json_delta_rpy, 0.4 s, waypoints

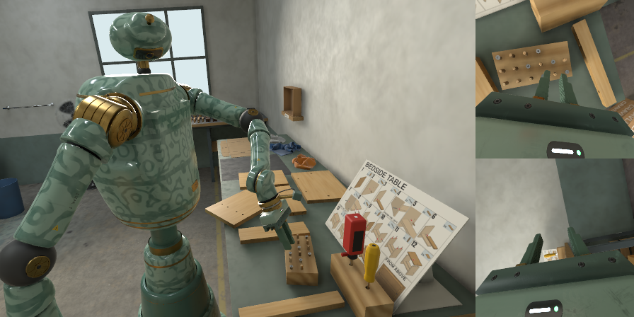R 168 -503 829, 97 -26 -1, -1 1 -100, 50. L 460 -105 928, 39 -16 -91, -35 -94 1, 19. Base. Camera 447 -798 1443, -17 93 -32, 99 16 -7

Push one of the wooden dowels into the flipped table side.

{"right": {"position": {"x": -0.5, "y": 0.4, "z": 0.4}}, "left": {"position": {"x": -0.6, "y": 0.4, "z": 0.4}, "rotation": {"roll": -0.1, "pitch": 0.0, "yaw": 0.0}}, "base": {"forward": 2.0, "left": -6.4, "turn_left": -0.2}}
